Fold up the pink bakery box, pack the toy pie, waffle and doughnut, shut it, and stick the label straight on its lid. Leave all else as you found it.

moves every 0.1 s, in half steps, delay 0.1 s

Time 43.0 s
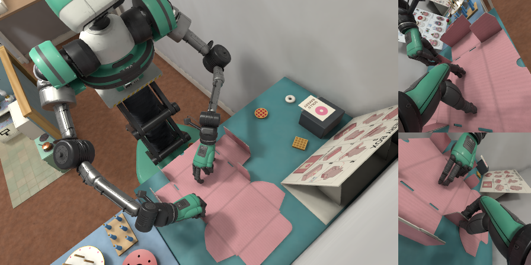C555 R462710312520597487575494566000t515539624i523552626m506552624r490541557l478541552e371655348 L469720357512599491552501585089t514507624i523401625m506404625r490460564l479461557e489675463

R482484524496500498500 L502522504t501496501r500499498
R480488526r500502499 Lt501497501i500501500r500499500l500500501
R480492526498500498500 Lm500499500
R480496526494500495500e448502498 Li499501500r500500502
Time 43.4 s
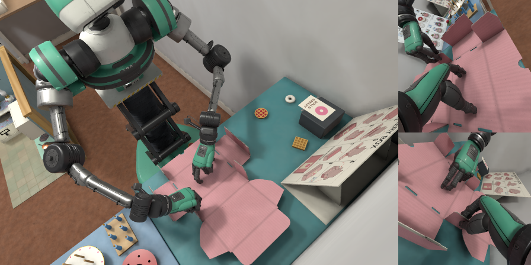C555 R458708317521596483575495566000t515539624i523551626m506551624r490542556l478542551e360657347 L468720357511599491553502585091t514507624i525400625m506403625r490459561l479460555e489675463

R480500530489500489500 Lt500498500l500501501
R479504532487498487500m500494497
R479508532485498487500 Lr500500501l500500501
R478516530485498487500 Lt500497501m500499500
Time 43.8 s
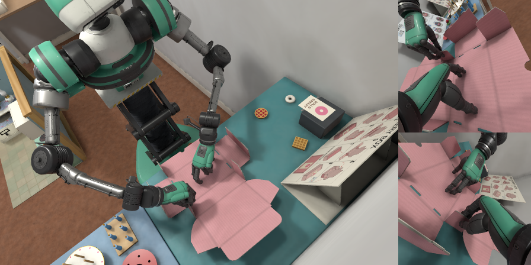C555 R454707321528593475575495566000t514539624i523552626m506551624r490543556l478542551e348658347 L468720357511599491553501585093t515508624i526399625m506402625r490459563l478461557e489675463

R478524530487498489500 Lr500500501
R478532530487498489500t506523491m499495498 Ll501500501
R478538530487498489500
R480544526489498493500t506522490m499493496
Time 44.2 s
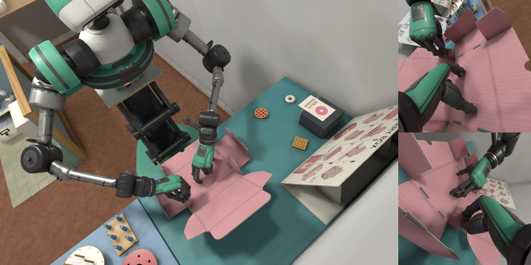C555 R450708326538585464575495566000t512539624i523552626m506551624r490543556l478542551e337660350 L468720357511599491553501585093t515507624i525399625m506401625r490459564l478460558e489675463

R484546521494498497500 Lt501497501m500501500
R491542511 Lt501496501i499504501r500500499l500500499
R496532502
R502526496502500504500 Lt501494501m500502500r500500498l500500498
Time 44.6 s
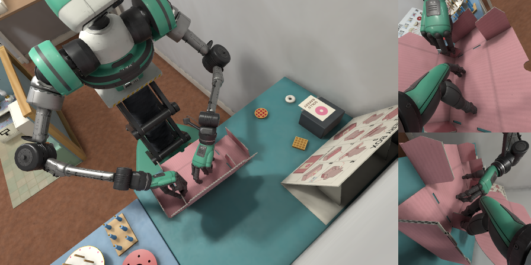C555 R446711331543580458574495567000t512539623i523552626m505551623r490543556l478542551e330661352 L468720358512599491552501585092t514507624i525399625m506401625r490459564l479460558e489675463

R502524496 Li499505501r500500498l500500498
R502524496 Lt501495501r500499498
Lt501496501i499504501m501500500
Lt501497501
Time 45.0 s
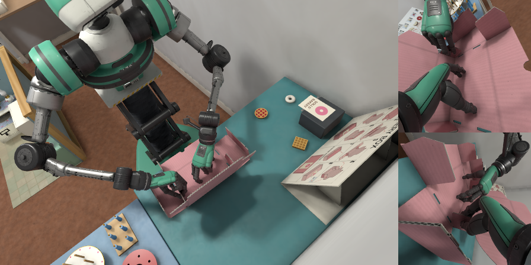C555 R446711331543580458574495567000t512539623i523552626m505551623r490543556l478542551e330661352 L468720358512599492552501585091t514507624i525398625m506402625r490459562l479460556e489675463

R502522496 Lm500499500r500500501
R495508492511508511500 Li499503501l500500501
R489492491517518517500 Lt501498500r500501502
R490494499511516509500 Lt501497501
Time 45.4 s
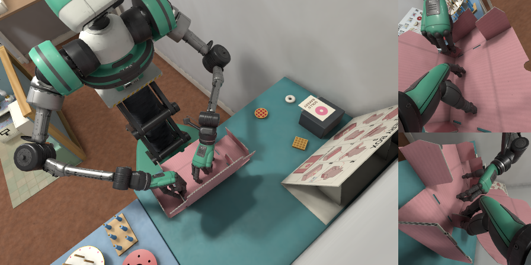C555 R445711330538583459577495563000t511539623i523552626m505552623r490543556l478542551e330660352 L468720357511599491552501585092t514507624i525399625m506402625r490459562l478460556e489675463

R489504511500506500500 Lt500494501i498504501m500501500
R487514517492500497500t506522492i498487495m500492496 Lt499494501r500500499
R489516517490500495500 Lt499492501i498505501m500502500r500499498l501500499
R491522515494500497500 Li498506501r500500497l501499498
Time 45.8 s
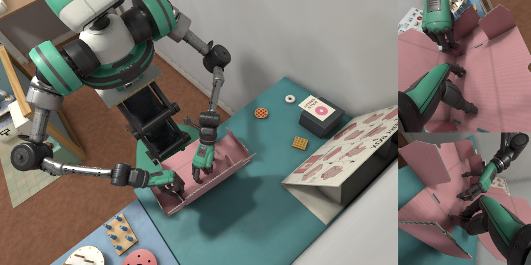C555 R443711332537582456580496559000t511539624i525550626m505552624r490543556l478542551e328659352 L468720357511599492553501585093t515508624i526398625m506402625r490460563l478460557e489675463

R491522513t507524490i495489495 Lt500493501i498505501r500499498
R495520510 Lt500494501i498504501m500500501
R499514506 Lt500495501m500499500
Lr499500501l500501501
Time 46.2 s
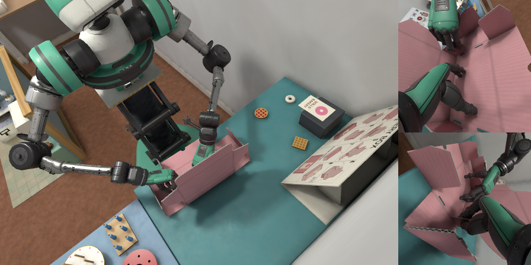C555 R442713334538580454580496559000t510538624i525549625m505551623r490543556l478542551e325660354 L468720357511599491553501585093t515508624i525398625m506403625r491459561l479460555e489675463

Lt500496501i499503501r499501502
R498510502t509527488i495487494m501491495 L506518503500502500500l500501502
R495514510502504502500t511538479i493481491m500486492 L499498508500514500500m500499500r500500502
R494518519502506502500t512540477i492480490m499485491 L493476513500526500500l500500502
R493516517 L491470511500520500500
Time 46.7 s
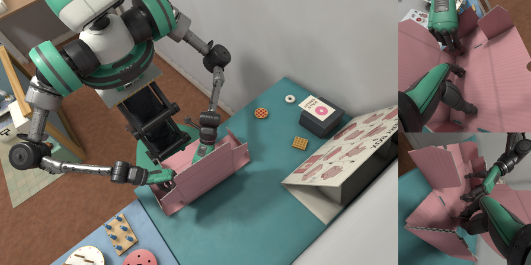C555 R442714334538580454581495559000t511539624i525550626m507551623r490543556l478542551e324660354 L468720358511599492556501583091t515507624i524399625m506402625r490459563l479461557e490675464

R495512508502502502500i493479489 L496482504500508500500t500501500m500499500r500500502l500500502
Lt500501500
L500500498i500499500r500500502
Lr500501501
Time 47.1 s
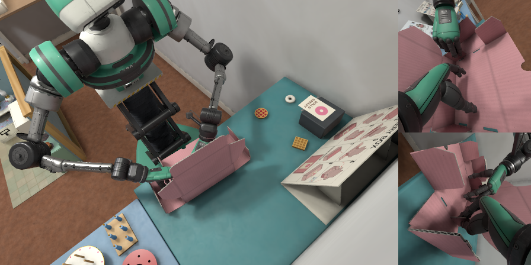C555 R441714336538580453582495557000t511539623i524550626m507551623r490543556l478542551e323660355 L467716360510599490563501577090t515506624i524401626m506401625r490459565l478461559e491673464

hold
L504486506496504500500t500495500i500504500m500506500
Rt513540477m498484491 L516456519490510503500t500489500i500510500m500511500
L523436532488516501500t500489500i500510500m500513501
L524432544487520493500t500489499i500510499m500512500
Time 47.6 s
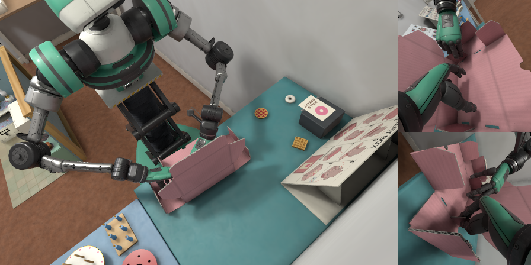C555 R441714336538580453582495557000t511539623i524550626m507551623r490543556l478542551e323660355 L468712361509599487566504575080t515501625i524405626m506407625r490460566l478461559e493672466

L524438552489522487500t500489500i500510500m500512500
L523444556491524483500t500489500i500511500m500512500
L517456561491522483500t500488500i500512500m500512500
L505476566493518487500t500490500i500512500m500505500
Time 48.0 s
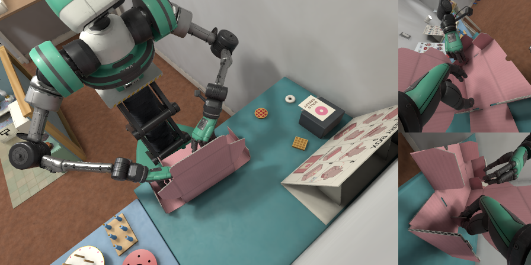C555 R441714336538580453582495557000t511539623i524550626m506551623r490543556l478542551e323660355 L474698371515596476577504563052t515487624i524418626m506422625r490460566l478461559e499666477

L497496566495512490500t500491500i500506500m500505500
L491512563498506494500t500498500i500506500m500503500
L485522559500504498500t500497500
Rt514540476 L485526557500504498500t500494499i499506499m500504499
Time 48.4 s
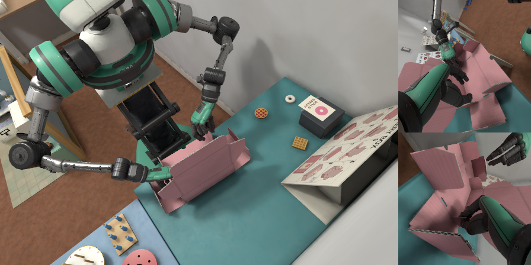C555 R441714336538580453582495557000t511539623i524550626m506551623r490543556l478542551e323660355 L473695385520593469583501556032t515476624i524429626m506430625r490460566l478461559e501661492

L488520547t500499500i500501500m500501500
L494510525t500499500
Lt500502500
Li500499500
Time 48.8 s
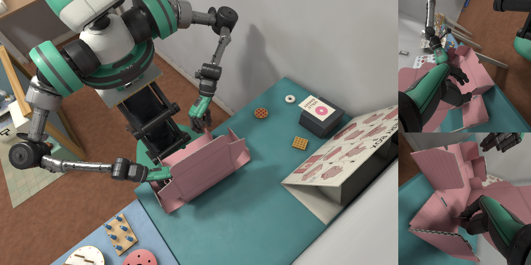C555 R441714336538580453582495557000t511539623i524550626m506551623r490543556l478542551e323660355 L471699394520593468584500554027t515474624i524433625m506432625r490460566l478461559e501657501

hold
hold
L506520503498504502500t500499500i500503500m500502500
L512538505496508504500t500496500i500505500m500505500
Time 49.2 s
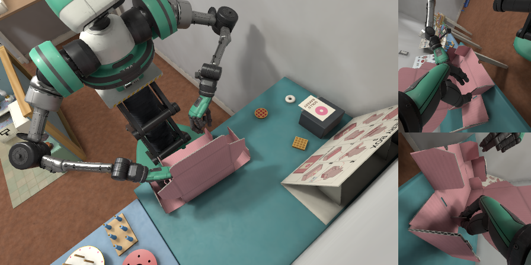C555 R441714336538580453582495557000t511540623i524550626m506551623r490543556l478542551e323660355 L471699394520593469584500554028t515475624i524432625m506432625r490460566l478461559e501657501

L510542503496506504500i500505500
Rt515540476 L504534500t500496500i500506500m500505500
L500518500t500497500i500505500m500505500
L500506500t500497500i500506500m500505500
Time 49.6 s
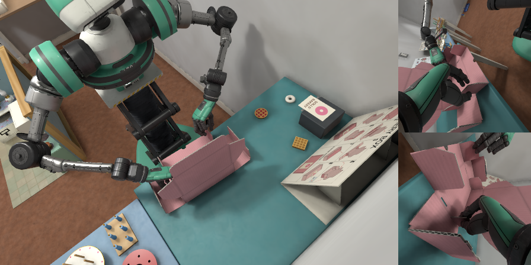C555 R441714336538580453582495557000t511540623i524550626m506551623r490543556l478542551e323660355 L472707395516593466586503551019t515471624i524437626m506437625r490460566l478461559e500658503

Lt500497501i500506500m500505500
Lt500496500i500506500m500505500
Lt500496500i500506500m500505500
Lt500494500i500505500m500505500
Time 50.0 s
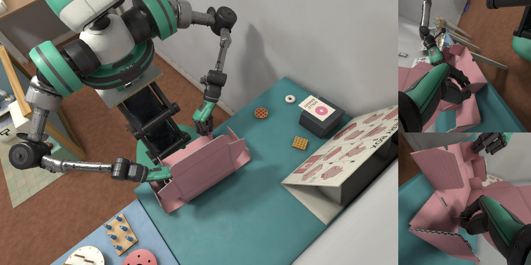C555 R441714336538580453582495557000t511540623i524550626m506551623r490543556l478542551e323660355 L472708395517593466586503551009t515468625i524445626m506443626r490460566l478461559e500658503

Lm500505500
Lt500495500
L500502498t501491496i498507497m500504497
Rt516541475 L502508496504500502500t503476489i496514494m499510493r500499498l501500498
